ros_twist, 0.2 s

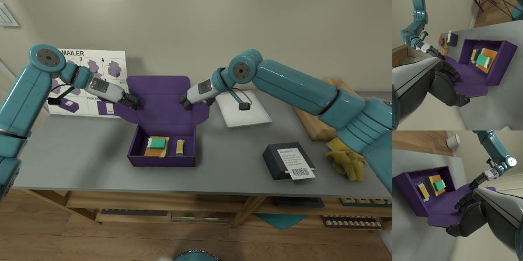R 584 -4 990, 48 7 -87, -14 99 0, 49, tips 15 15 124, 21 78 125, 4 79 125. L 590 247 989, 47 -12 -88, 25 97 0, 52, tips 14 -13 124, 21 -79 126, 4 -80 125. Base. Head 0 49. Camera 149 0 1353, 66 0 -75, 0 -100 0

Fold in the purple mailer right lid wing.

right_twist: {linear: {x: -0.018, y: 0.007, z: 0.000}, angular: {x: -0.02, y: -0.01, z: -0.68}}
right_gripper: {position: 0.041}
right_thumb: {thumb_x: 0.001, thumb_y: 0.035, thumb_z: 0.000}
right_index: {index_x: 0.000, index_y: -0.009, index_z: 0.000}
right_middle: {middle_x: 0.001, middle_y: 0.003, middle_z: 0.000}
left_twist: {linear: {x: -0.024, y: -0.005, z: 0.000}, angular: {x: 0.02, y: 0.02, z: 0.69}}
left_gripper: {position: 0.040}
left_thumb: {thumb_x: -0.002, thumb_y: -0.047, thumb_z: -0.005}
left_index: {index_x: 0.000, index_y: 0.027, index_z: -0.005}
left_middle: {middle_x: 0.001, middle_y: 0.016, middle_z: -0.005}
cmd_vel: {linear: {x: 0.000, y: 0.000}, angular: {z: 0.00}}
head: {pan: 0.00, tilt: 0.00}
